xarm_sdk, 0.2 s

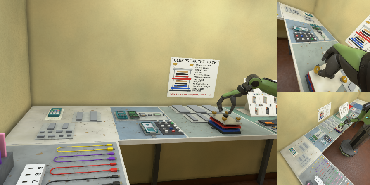R 379 -215 131, 6 10 -99, 94 -34 2, 36, tips 15 21 125, 21 72 125, 4 72 126, -12 73 122. Base. Camera 533 1052 478, 28 -93 -23, -95 -30 7
arm.set_servo_cartesian([378.7, -214.6, 131.0, 178.6, -6.9, 70.1])
arm.set_gripper_position(317)
arm.move_thumb(14.9, 21.5, 124.7)
arm.move_index(21.2, 72.1, 125.4)
arm.move_middle(4.0, 72.4, 125.5)
arm.move_ring(-12.4, 73.1, 121.9)
base.move(0.0, 0.0, 0.0)

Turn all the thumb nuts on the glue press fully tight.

arm.set_servo_cartesian([373.0, -238.4, 131.6, 178.7, -1.4, 72.9])
arm.move_thumb(15.1, 22.1, 124.8)
arm.move_index(21.2, 72.2, 125.4)
arm.move_middle(4.1, 72.5, 125.5)
arm.move_ring(-12.4, 72.7, 121.8)
base.move(0.1, 0.0, 0.0)
